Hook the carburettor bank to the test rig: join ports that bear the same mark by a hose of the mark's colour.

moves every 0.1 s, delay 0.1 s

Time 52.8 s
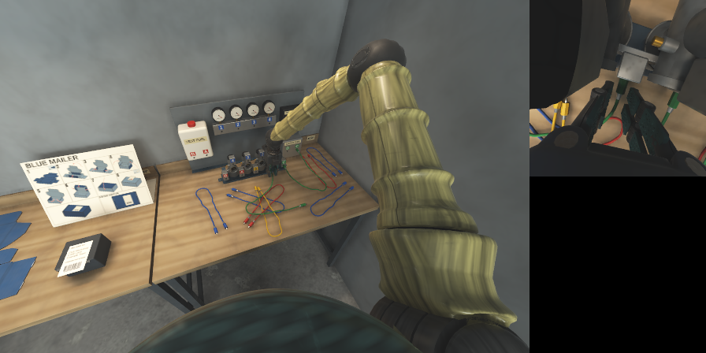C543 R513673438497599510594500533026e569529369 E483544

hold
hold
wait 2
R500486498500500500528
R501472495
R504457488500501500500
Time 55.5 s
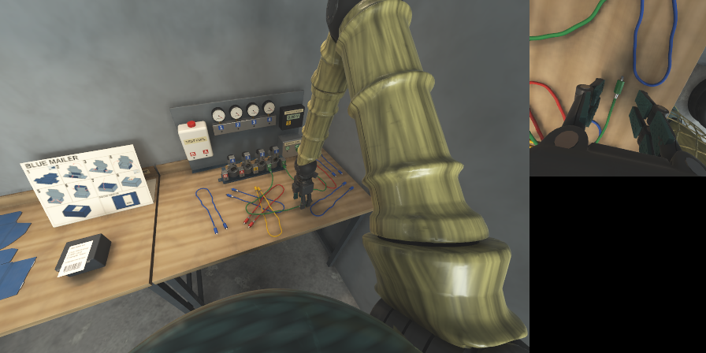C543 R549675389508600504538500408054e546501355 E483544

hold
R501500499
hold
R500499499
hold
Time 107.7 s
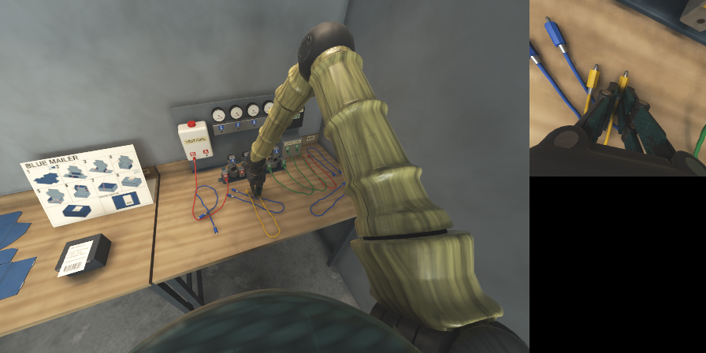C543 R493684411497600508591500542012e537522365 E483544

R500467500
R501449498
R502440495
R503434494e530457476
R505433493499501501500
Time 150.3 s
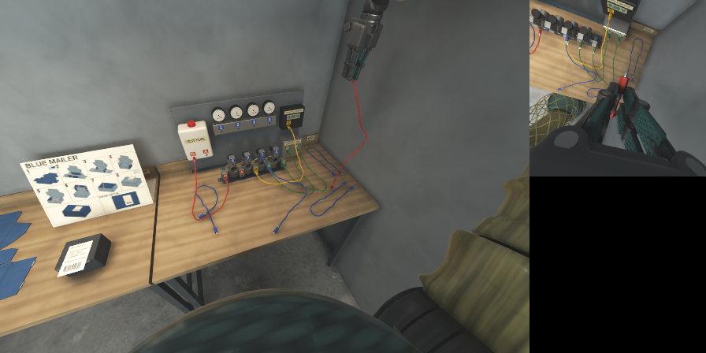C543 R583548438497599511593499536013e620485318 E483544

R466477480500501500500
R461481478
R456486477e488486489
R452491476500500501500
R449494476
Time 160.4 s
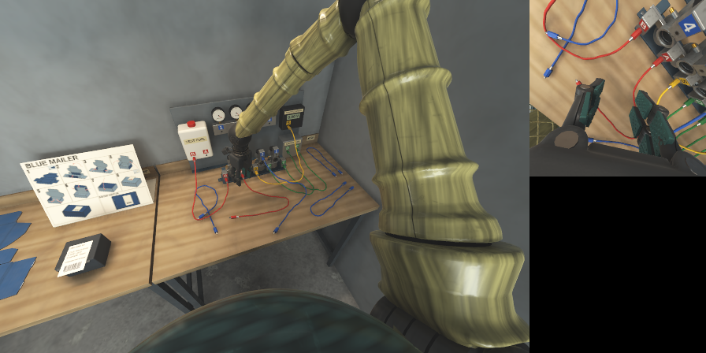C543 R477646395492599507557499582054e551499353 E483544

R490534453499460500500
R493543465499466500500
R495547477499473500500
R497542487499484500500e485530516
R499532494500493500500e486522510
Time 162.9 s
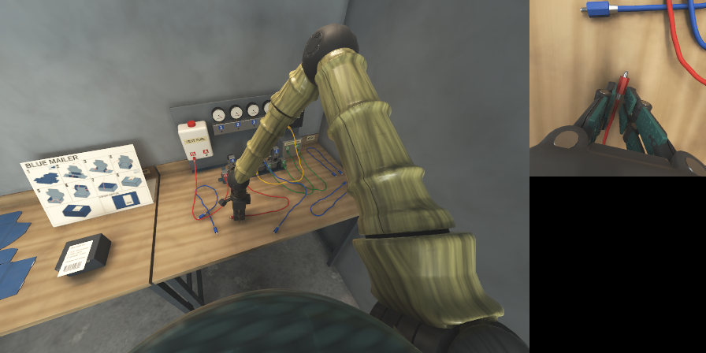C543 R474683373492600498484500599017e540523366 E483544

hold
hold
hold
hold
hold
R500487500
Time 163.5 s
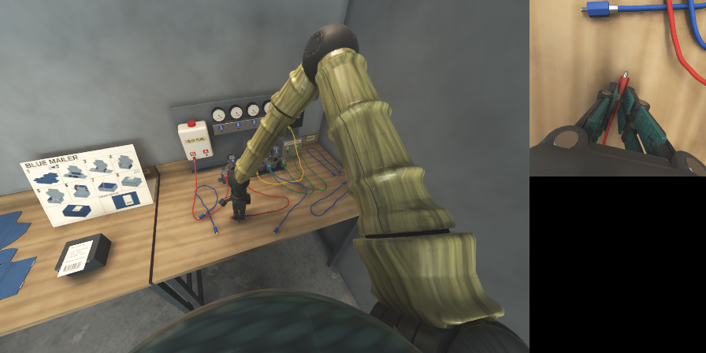C543 R474683373491600498484500599013e540523366 E483544

R499471500500502500500e516482494
R497453502500508500500e521470488
R495444503500515501500e520464482
R488440508500520501500e516462479
R483440513500524501500e509465479
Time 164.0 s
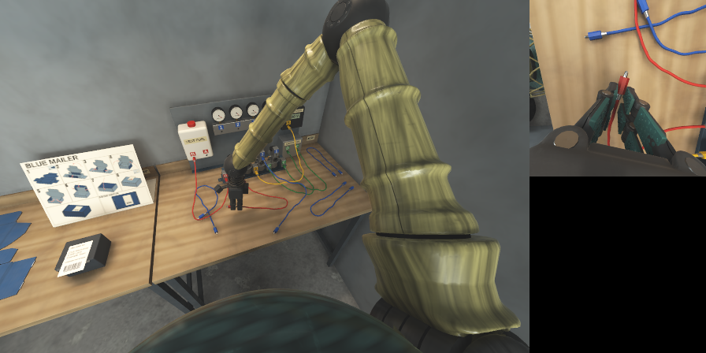C543 R472662374490600501500499600013e547510360 E483544

R477443519500528501500
R473447523500530502500
R469451527500531502500
R467456532501532501500e475482483
R466466537501531501500e469491488
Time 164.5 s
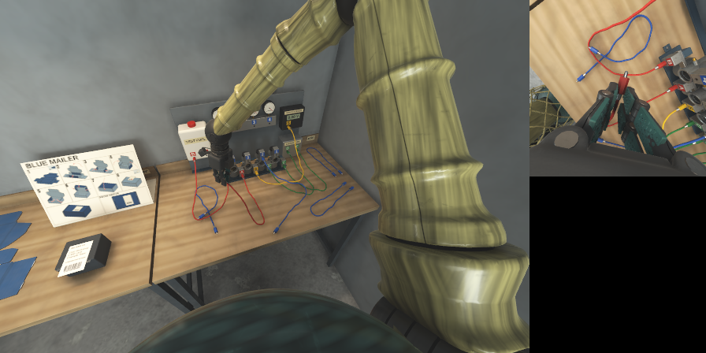C543 R458633386490599506553500585013e546494349 E483544

R466476542502529501500e465500493
R468488545502526501500e462509499
R471500546502524501500e461518504
R475514545502521501500e461526509
R478527542502517501500e463534513
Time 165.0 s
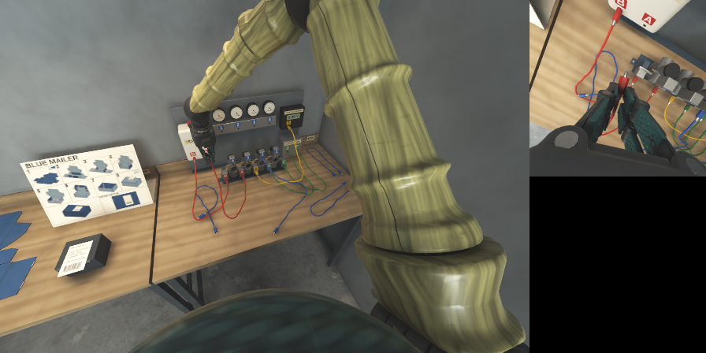C543 R441625410493599512588500548013e527496347 E483544

R483540536502512501500e468539516
R488548528502507500500e474542517
R493543519e482536514
R497533512501500500500e489527510
R500518506
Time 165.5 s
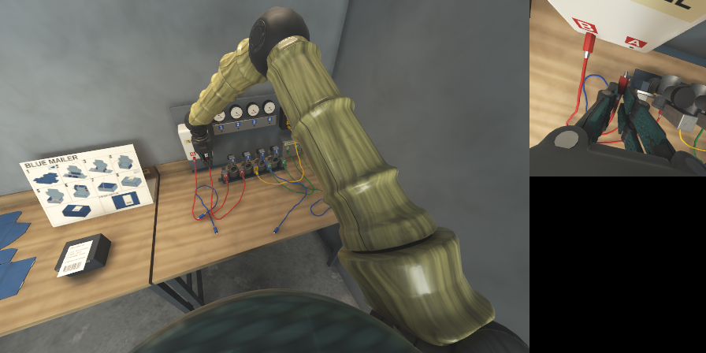C544 R433646425495599514594500533013e512516354 E483544

hold
hold
hold
R496500506
R493501512
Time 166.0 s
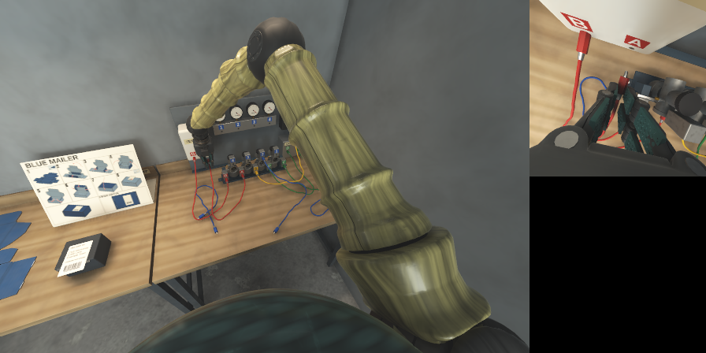C543 R433649427495599515594500533013e510520356 E483544

R493501513
R494500513
R496499510
R497500508
R498499507
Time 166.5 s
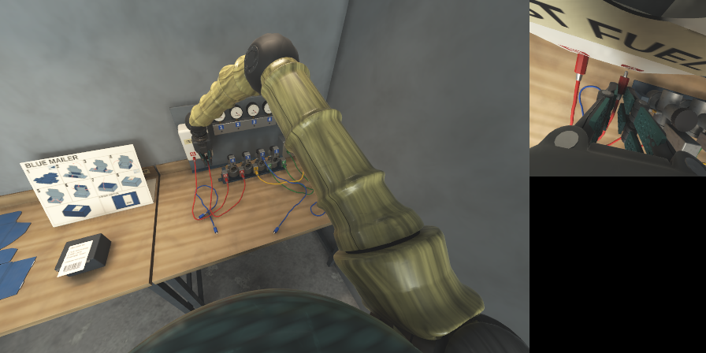C543 R430649433495599515594500533013e508526358 E483544

R498500505
R498500504
R499500503501500501500
hold
hold
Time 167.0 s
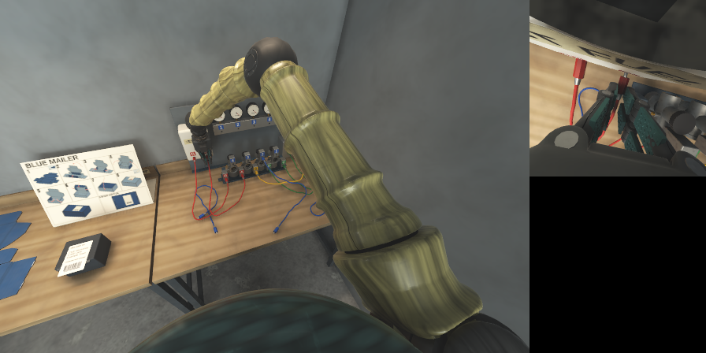C543 R430649435495599514594500533013e508527359 E483544

hold
R497497506
R496495509
R496495510
R496495512
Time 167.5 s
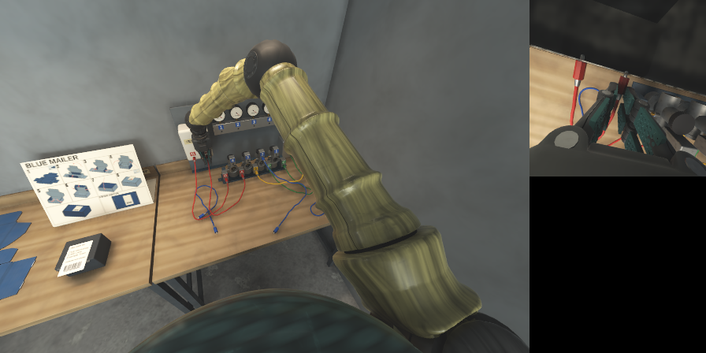C543 R429649435496599513594500533013e508528359 E483544

R496495512
hold
hold
hold
R499497503502500501500
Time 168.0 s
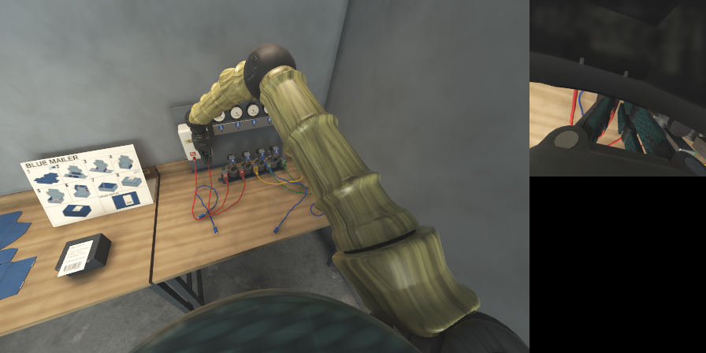C543 R429648436496599512594500533013e507530360 E483544

R500499499501500501500
R500499498
R500499498501500500500
R500499498
hold
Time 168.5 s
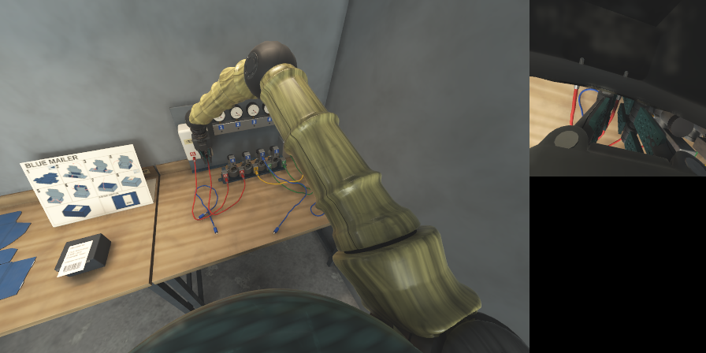C543 R429649436496599513594500533013e508529359 E483544

hold
R500499499500500500513
R500500500
hold
R500500500
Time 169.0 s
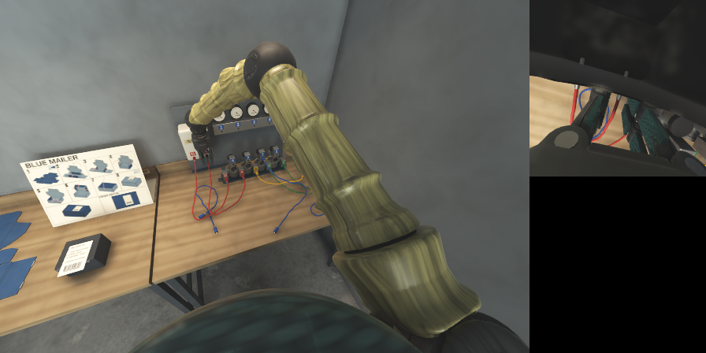C543 R429649436496599513594500533026e508529359 E483544

hold
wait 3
R501484497500500500528
R502468494
R504459487e514468491
R507461477500497500500
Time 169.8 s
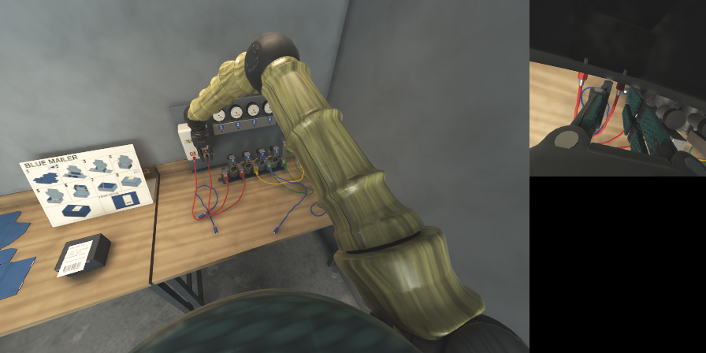C544 R430642435496599513594500533037e509523357 E483544

R512470464500490500500
R518483450499484500500
R523493441499477500500e535464488
R528500439499472499500e540472492
R538507444498468499500e547480498
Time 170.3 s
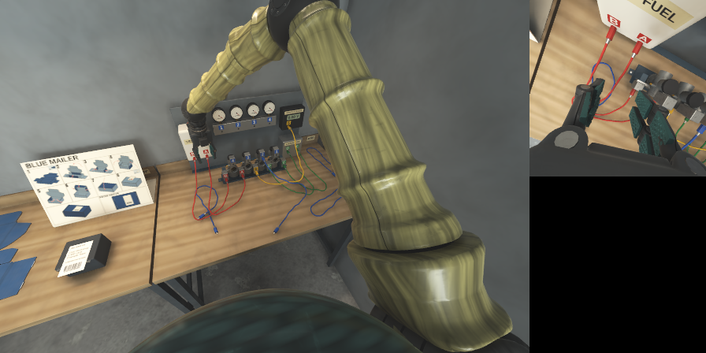C543 R438629413492599512584500554054e523502350 E483544

R546511450498465499500e555488503
R553514458498463499500e561498508
R557516464499462498500e565506511
R559517467499460498500e568512511
R560518468499459498500e568515508
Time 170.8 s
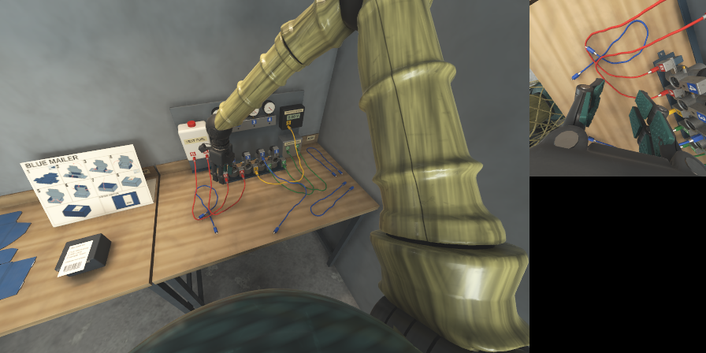C543 R463634388489599505534499594054e552496351 E483544

R560518469499460498500
R560517469499461498500
R560519469499462498500
R558523470499464498500e557521498
R552530474500468499500e546524500
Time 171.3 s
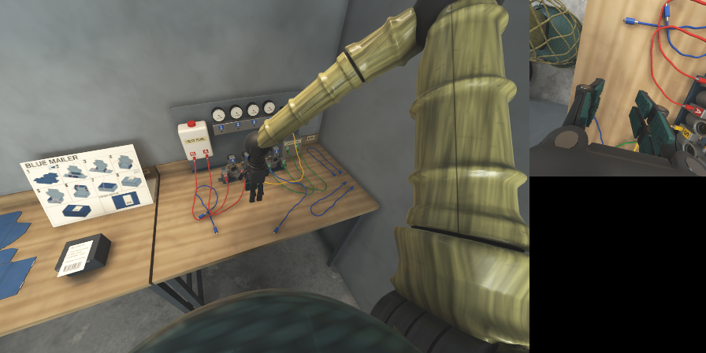C543 R496644371490599497460499592054e587503352 E483544

R546538478500472499500e531523503
R535546482500476498500e513526511
R523550488500481498500
R514546492500488499500
R508535496500494500500e491520513
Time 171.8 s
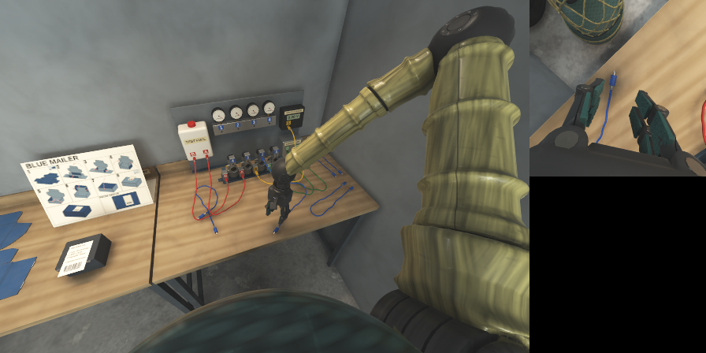C543 R518666360494600494421499561054e600517356 E483544

R504519498e496512507
Re499504502
hold
hold
hold
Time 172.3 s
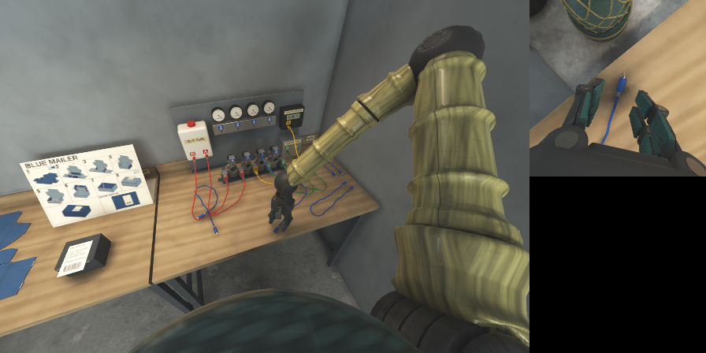C543 R520675359494600493418499557054e598523360 E483544

hold
R500503501500500499474
R500506502
R500507503
R501508503
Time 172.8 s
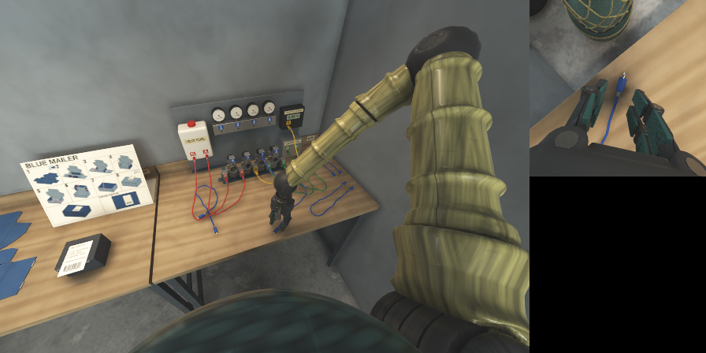C543 R520676360495600493418500557033e596523361 E483544

R501511502
R500514501
R499513500e497511506
R499509499
R500504500
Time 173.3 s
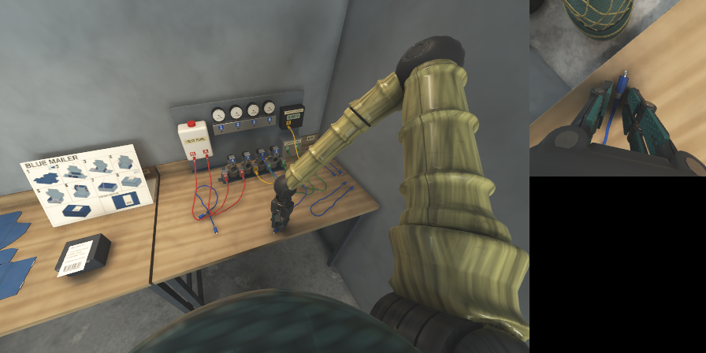C543 R521683360495600493418500557028e594528363 E483544

hold
hold
R500502500499500500490
R500502500499500500490
R501502499500500500490
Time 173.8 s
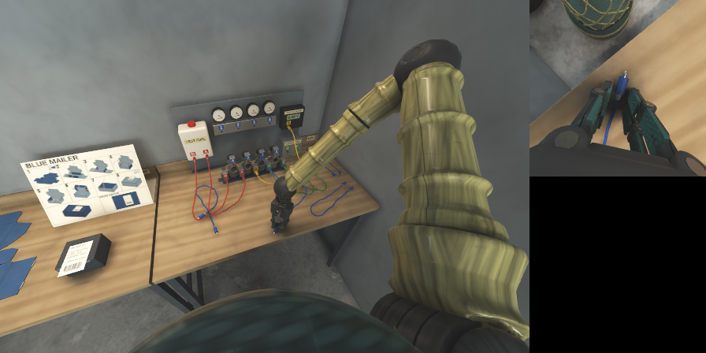C543 R520683361495600493418500557026e594529364 E483544

R501502499500500500483
hold
hold
hold
hold
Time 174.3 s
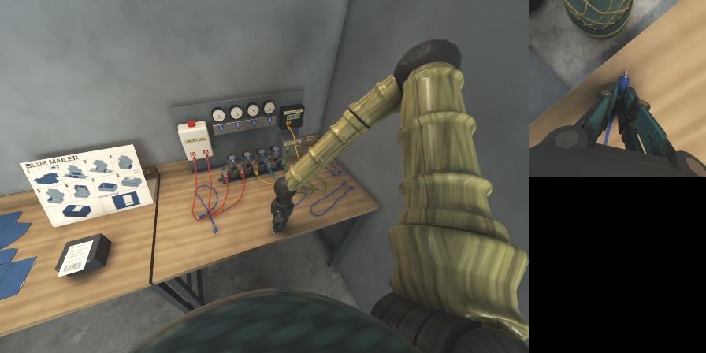C543 R521684361495600493418500557013e594529364 E483544

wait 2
R499486500
R499469500499503500500e513479487
R497451504500511500500e521470479
R494440508500520500500e523466473
R490438517499526500500e518466473
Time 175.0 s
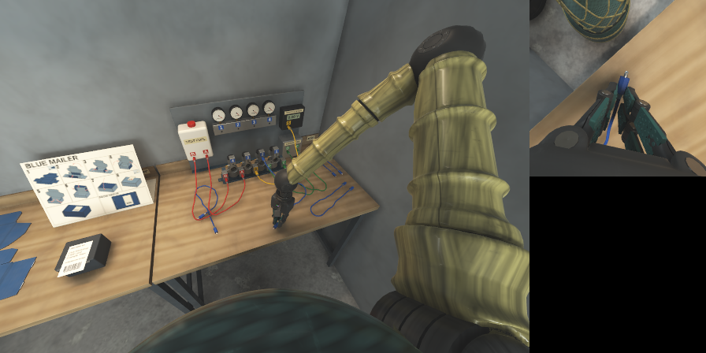C543 R520672361494600494422500563013e599521358 E483544

R485441527499531500500e509470478
R480446536499535500500e499473484
R477451541500537500500e488474488
R475453543500539501500e480474490
R475455544500541501500e474474491
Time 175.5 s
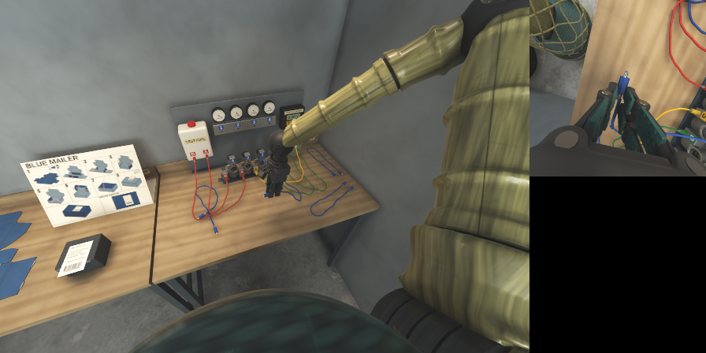C543 R512640377491600497471500596013e602504347 E483544

R475457546501542500500e469474493
R475459548501542500500
R473465551501541501500
R472473554501539501500
R472482558501537500500e448497508
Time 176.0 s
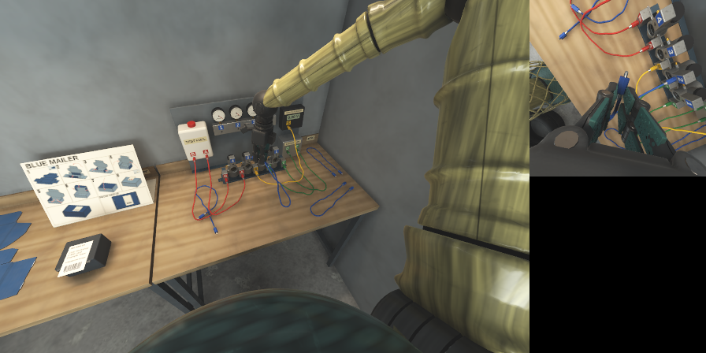C543 R498618403490599505548501588013e584492344 E483544

R473491561502535500500e447507514
R474500561502531500500
R474507561502527500500
R475516558502519500500
R478523553502511500500e465542527
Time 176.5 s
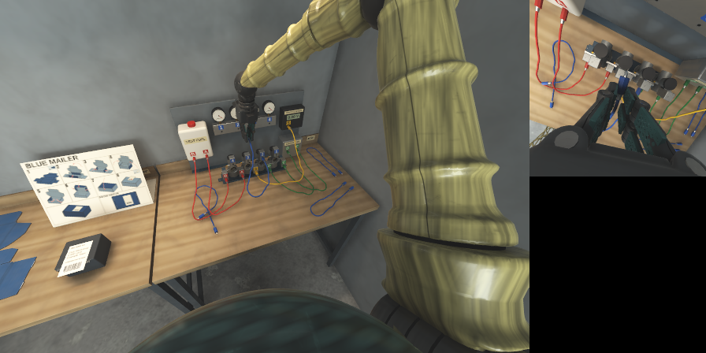C543 R482614436495599510591500542013e555497352 E483544

R486526540e477540524
R493525526
R498515512
R500505502
hold
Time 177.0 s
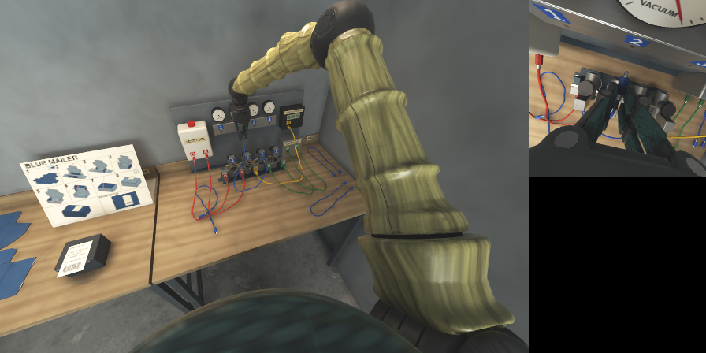C544 R475625454496599511594500533013e543514362 E483544

hold
hold
R500501500
hold
R499501499
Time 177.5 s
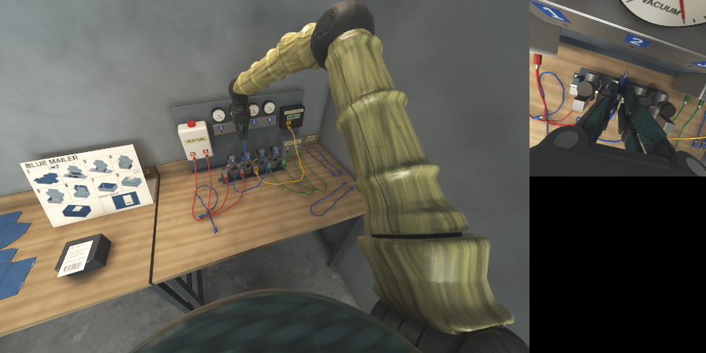C543 R475625454496599512594500533013e543514362 E483544

R500501500
hold
hold
hold
hold
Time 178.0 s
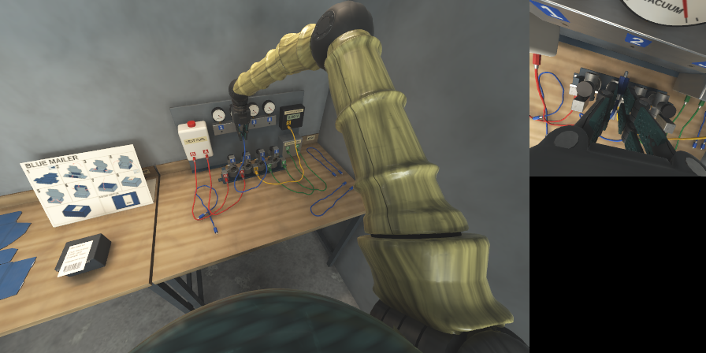C543 R475625454496599512594500533013e543514362 E483544

hold
R496499506
R492498513499501500500
R492499515
R494500513500500500500
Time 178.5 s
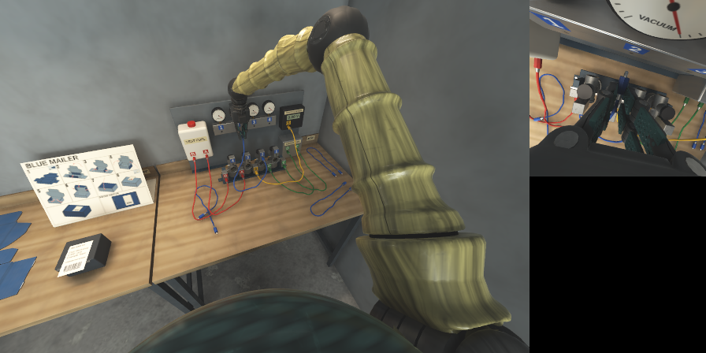C543 R473625457496599511594500533013e541517363 E483544

R496499510
R498499508
R498500507
R498500505
hold
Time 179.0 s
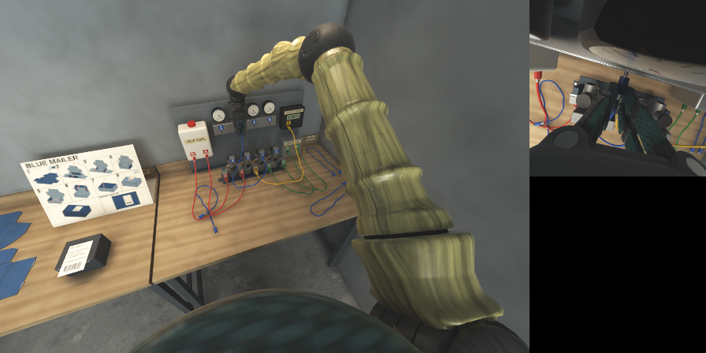C543 R471625463496599511594500533013e538522365 E483544

R499500503
hold
hold
R498498505
R497496508
R496496510502500501500
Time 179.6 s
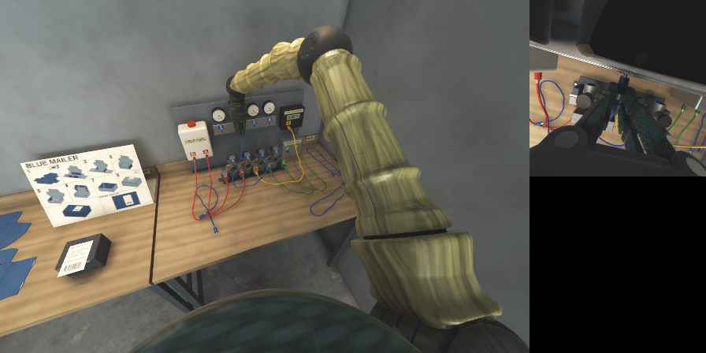C543 R471625463497599510594500533013e537523366 E483544

R496497510
R497497508
hold
hold
hold
R499498503502500501500
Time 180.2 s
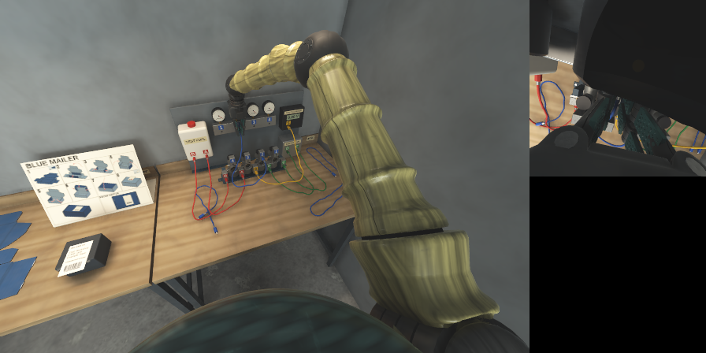C543 R470625465497600509594500533013e536525367 E483544

R501499499501500500500
R501499498
hold
R500499498
hold
R500499498500500500513
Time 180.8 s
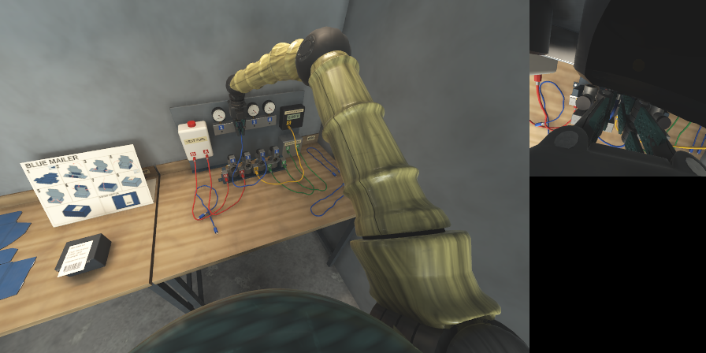C544 R471625464497599510594500533013e536524366 E483544

R500499499
R500500500
hold
hold
hold
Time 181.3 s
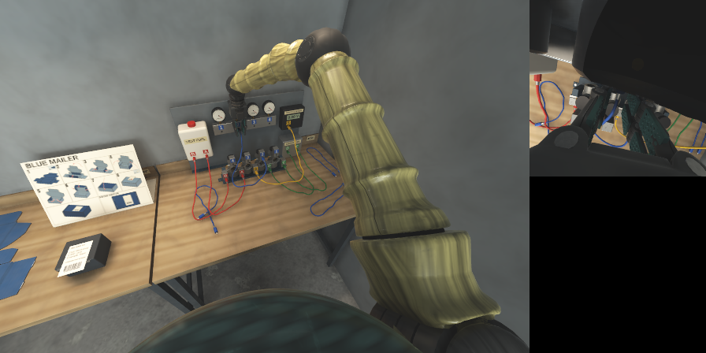C543 R471625464497599510594500533026e536524366 E483544

hold
hold
hold
hold
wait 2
R499498499
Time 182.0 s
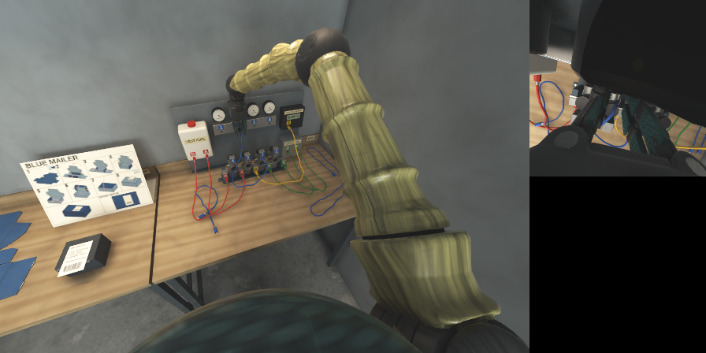C543 R471625464497599510594500533026e536524366 E483544

hold
hold
hold
R501485498500500500528
R502472495
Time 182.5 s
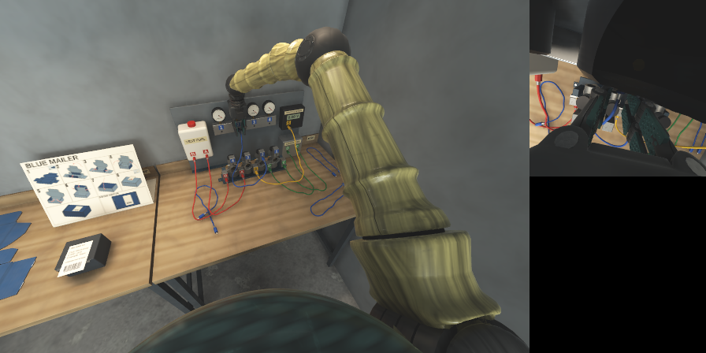C543 R471624464497599510594500533026e536524366 E483544

R504469487e512476490
R507477477500501500500e517472488
R512487464500503500500e521463482
R517495451500504500500e523457477
R520498442499506500500e522456473
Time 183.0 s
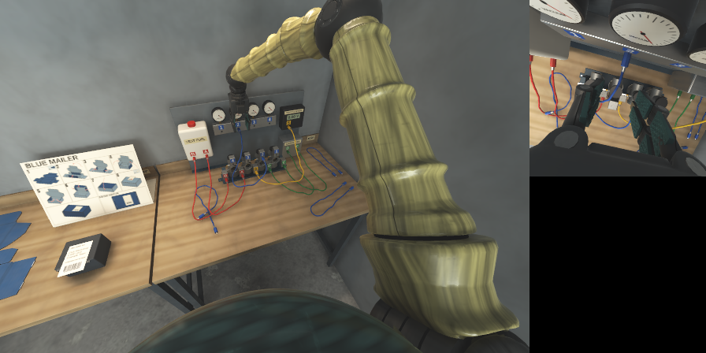C544 R475613451497599511595500530054e544509359 E483544

R521498439499509500500e519457470
R526501442499510500500e518461470
R531504450499510500500e517468473
R537508462498511500500e518476479
R543511473498511500500e519484484
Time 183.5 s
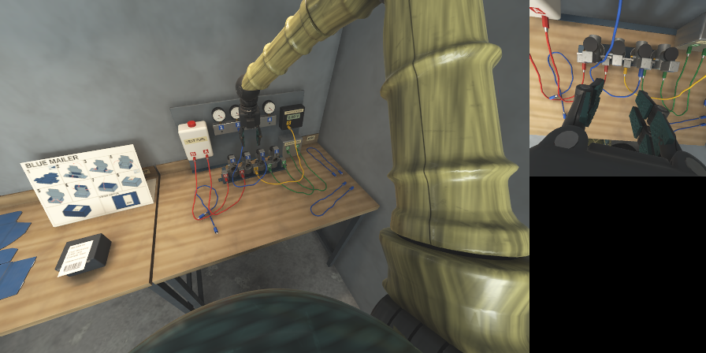C543 R490613422498599511599500514054e554487343 E483544

R550514484499512499500e521491490
R555516493499513499500
R559518500499514500500
R562520504499515500500
R563520506499515499500e523505502
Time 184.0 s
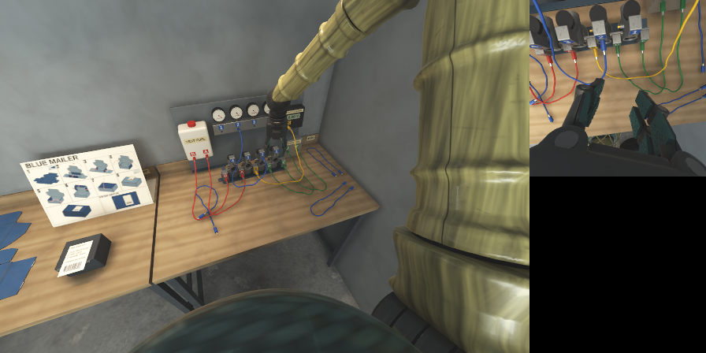C543 R519622417500599510599501489054e566482338 E483544

R563519505500515499500e524506503
R562519504500515499500e523507502
R562519505500515500500
R563520505500516500500
R563519505500515499500
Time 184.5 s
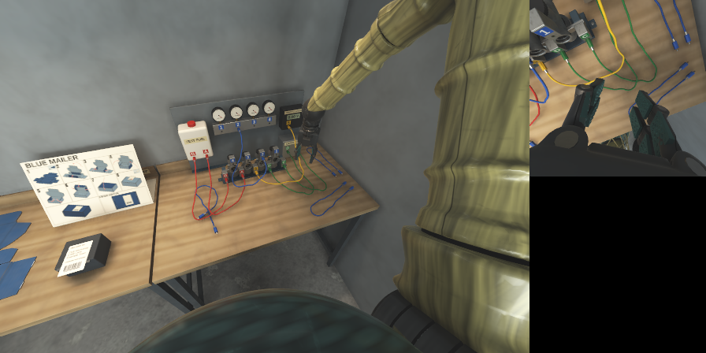C543 R554633420503600509592501461054e581486339 E483544

R562519505500514499500e524513505
R561519505500514499500e527516505
R561521505500513499500
R560525505500512500500
R554532505500511500500
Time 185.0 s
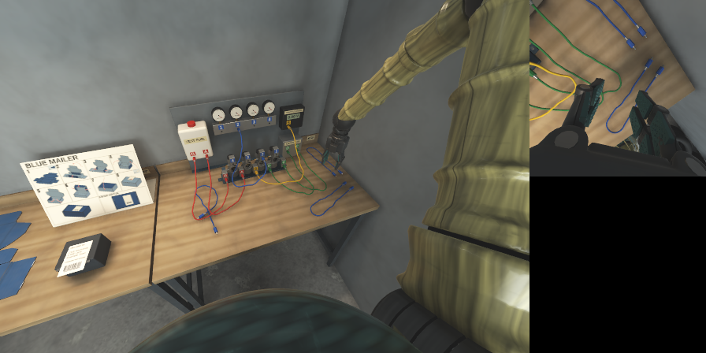C543 R588644423505600507579500438054e595494342 E483544

R547539504500511499500
R536546503500509499500e513534519
R526549502500507499500e511536520
R517543501501504499500
R510533500501502500500
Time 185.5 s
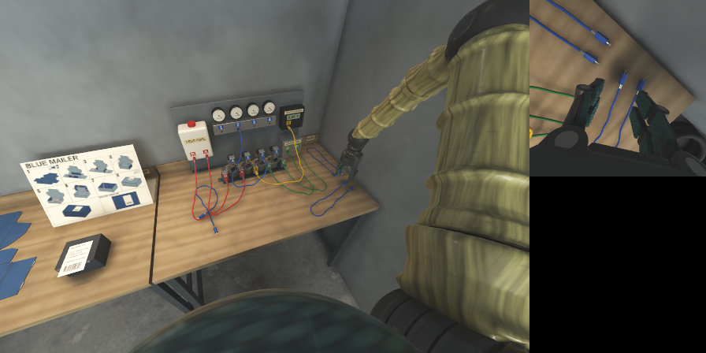C543 R610668425506600505567500426054e605511350 E483544

R503516500
R499504499
hold
hold
hold
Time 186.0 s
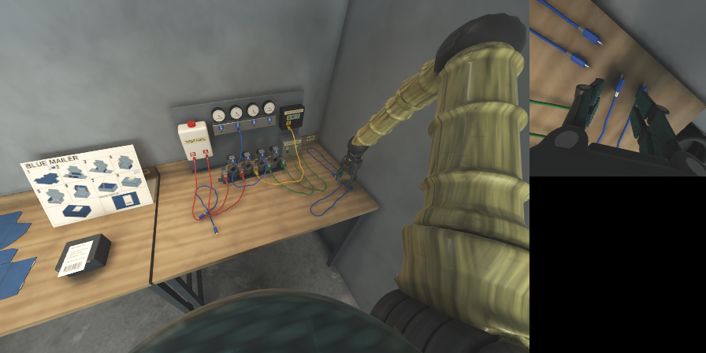C543 R611675425506600506566500425054e606518354 E483544

hold
R498502499500501499474
R496505498500502499500
R494508498500502500500
R495509498500502500500
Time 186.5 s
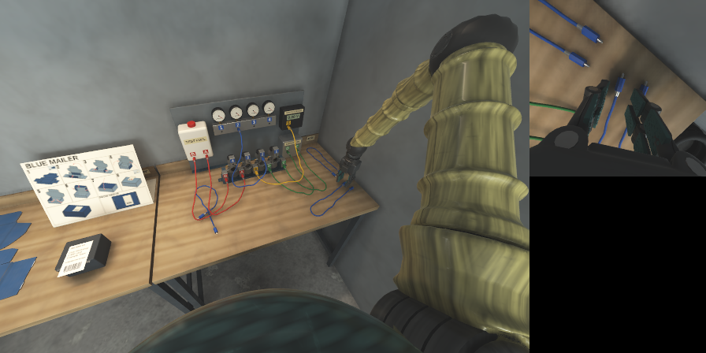C543 R611677425507600506565500424028e604519355 E483544

R498511498
R499514499
R499513500
R500508500
R500504499
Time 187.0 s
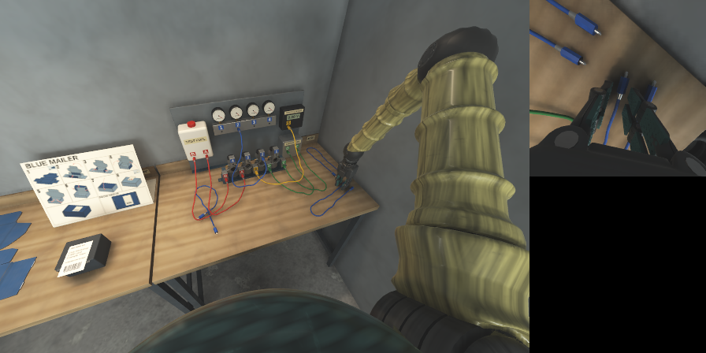C544 R609683424507600505564500423028e602523358 E483544

hold
hold
R500501499500500500472
hold
hold
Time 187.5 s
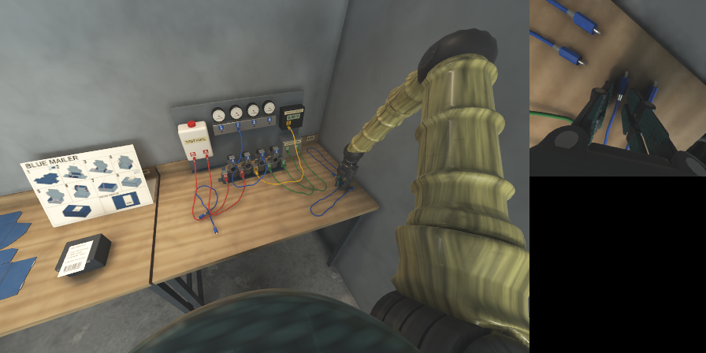C543 R610684424506600506564500423017e603524358 E483544

hold
R499500500
hold
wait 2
R499484500
R497467499
